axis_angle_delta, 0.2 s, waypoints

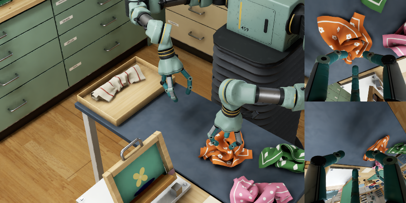R 520 -50 140, 11 40 -91, -3 92 40, 60, tips 0 -38 147, 33 19 147, -33 19 147. L 566 202 95, 0 -9 -100, 10 99 -9, 42, tips 0 29 146, 25 -14 146, -25 -14 146. Base. Camera 1555 852 1324, -53 -53 -66, -68 74 -5

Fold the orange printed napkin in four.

right position: 0.0 0.0 0.0; gripper: 6.0; thumb: 0.0 0.0 0.0; index: 0.0 0.0 0.0; middle: 0.0 0.0 0.0
left position: 1.8 -2.4 -0.1; rotation: 0.62 -0.03 0.79 2.5; gripper: 3.4; thumb: 0.0 -0.4 -0.1; index: -0.6 0.3 -0.1; middle: 0.6 0.3 -0.1
base: 0.0 0.0 0.0
